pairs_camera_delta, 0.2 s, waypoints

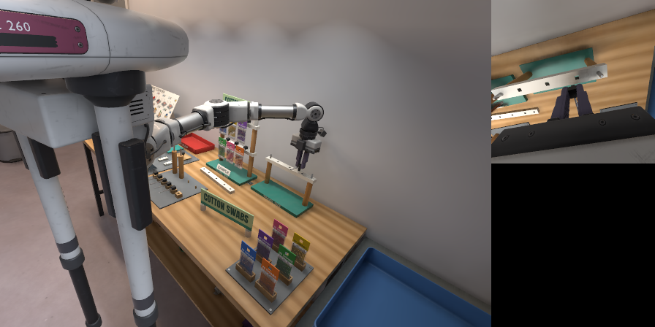R 230 4 997, -11 90 43, 69 38 -61, 15. Base. Camera 1404, 10 -89 -45

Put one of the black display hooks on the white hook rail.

position x=+16 y=+3 z=+4 rotation rx=+0.4 ry=+0.2 rz=-0.3 grip=-15 | base forward=+0 left=+0 turn_left=+0.0
